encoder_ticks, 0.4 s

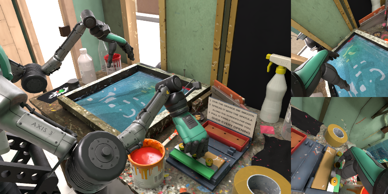R joints 43 39 -43 85 18 -109 113, 520 -352 80, 1 2 -100, -2 -100 -2, 7, tips 14 31 124, 15 62 124, 7 44 63, -10 42 56, -22 41 51. L joints 38 7 -18 107 5 -99 20, 556 125 234, 0 0 -100, -100 0 0, 96, tips 15 12 123, 21 -106 124, 4 -106 125, -13 -107 122, -28 -104 102. Torso joints 258. Base. Camera 118 -705 597, 48 72 -51, 81 -58 -7
2542,2489,1559,3017,2254,813,3338,7,14,31,124,15,62,124,7,44,63,-10,42,56,-22,41,51,2478,2130,1840,3262,2105,919,2273,96,15,12,123,21,-106,124,4,-106,125,-13,-107,122,-28,-104,102,258,0,0,2048

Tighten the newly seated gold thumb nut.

2564,2442,1576,2954,2247,755,3397,0,17,47,119,17,48,120,7,44,63,-11,42,56,-21,40,52,2478,2130,1841,3262,2106,919,2272,96,15,12,123,21,-106,124,4,-106,125,-13,-107,122,-28,-104,102,259,0,0,2048
